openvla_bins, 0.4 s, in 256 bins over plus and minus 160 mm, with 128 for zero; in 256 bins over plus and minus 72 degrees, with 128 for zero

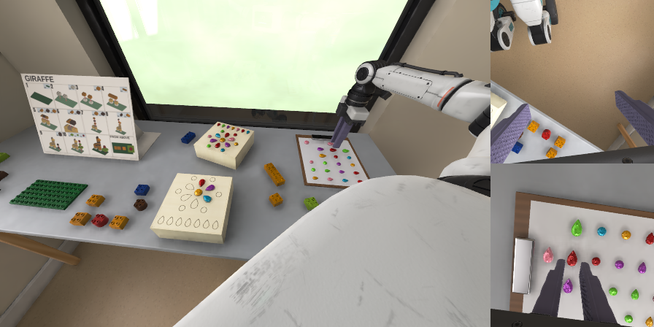R 368 -86 664, 0 70 72, -11 71 -69, 23. L -397 144 94, 0 70 72, -80 44 -42, 128. Base. Head -37 46. Camera 467, 0 -70 -72

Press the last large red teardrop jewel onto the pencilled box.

128 135 136 128 128 128 46 128 128 128 128 128 128 255 128 128 128 128 128
